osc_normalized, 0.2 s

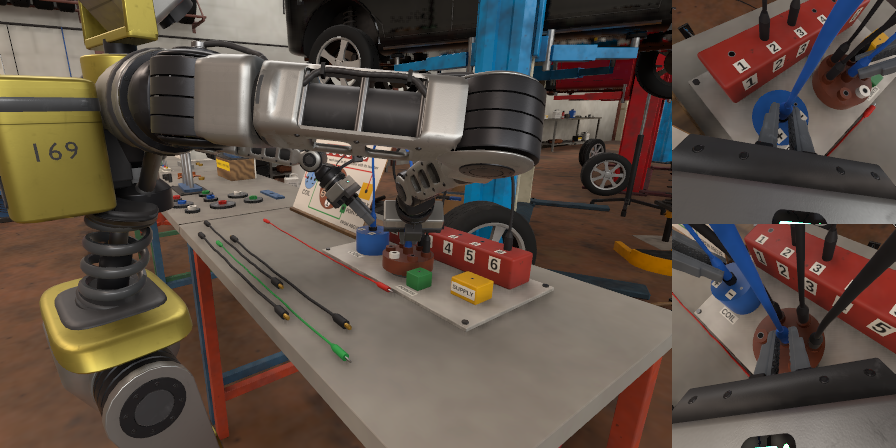R 514 -153 88, 53 47 -70, 66 -75 0, 14. L 558 3 92, 37 -61 -70, -86 -52 0, 14. Base. Camera -126 -638 355, 64 72 -28, 75 -67 -1

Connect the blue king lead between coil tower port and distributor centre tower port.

[0.002, 0.001, 0.007, 0.000, 0.000, 0.000, 0.57, -0.003, 0.002, 0.000, -0.004, 0.006, -0.003, 0.57, 0.000, 0.000, 0.000]
